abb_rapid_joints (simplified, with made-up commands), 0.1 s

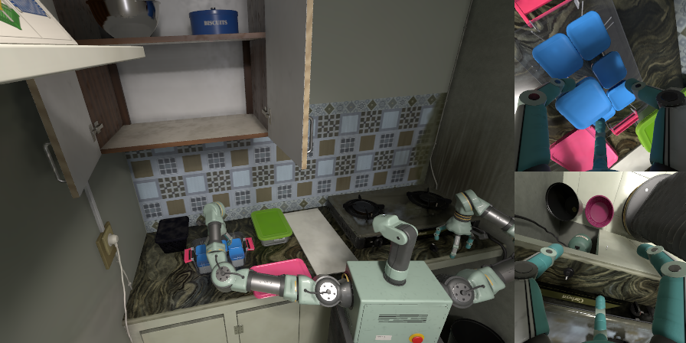R joints 138 76 -108 119 -120 141 81, 325 -399 1014, 0 0 -100, 0 100 0, 118, tips 0 -67 147, 58 34 146, -58 34 146. L joints 137 88 -108 80 -139 125 -38, 388 669 1000, 31 8 -95, 91 25 32, 83, tips 0 49 146, 43 -24 147, -43 -25 147. Torso joints 243. Base. Camera -636 398 1864, 90 6 -43, 4 -100 -4
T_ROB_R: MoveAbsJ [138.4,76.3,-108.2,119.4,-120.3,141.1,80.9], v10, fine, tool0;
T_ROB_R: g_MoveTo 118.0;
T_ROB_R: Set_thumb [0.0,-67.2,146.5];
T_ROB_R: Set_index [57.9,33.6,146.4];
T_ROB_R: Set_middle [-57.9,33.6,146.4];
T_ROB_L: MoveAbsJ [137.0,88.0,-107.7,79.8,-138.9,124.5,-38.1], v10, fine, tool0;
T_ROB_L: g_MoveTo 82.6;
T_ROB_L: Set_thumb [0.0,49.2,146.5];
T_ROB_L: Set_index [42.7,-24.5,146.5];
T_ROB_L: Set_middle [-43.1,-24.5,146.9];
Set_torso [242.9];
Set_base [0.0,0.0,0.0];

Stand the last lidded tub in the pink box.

T_ROB_R: g_MoveTo 117.6;
T_ROB_R: Set_thumb [0.0,-67.6,146.3];
T_ROB_R: Set_index [57.7,33.3,146.2];
T_ROB_R: Set_middle [-57.7,33.3,146.2];
T_ROB_L: MoveAbsJ [132.9,89.7,-109.3,81.2,-133.4,116.1,-32.8], v200, fine, tool0;
T_ROB_L: g_MoveTo 67.6;
T_ROB_L: Set_thumb [0.0,49.4,146.5];
T_ROB_L: Set_index [34.2,-22.8,145.7];
T_ROB_L: Set_middle [-34.1,-23.5,145.9];
Set_base [0.0,-0.1,0.0];
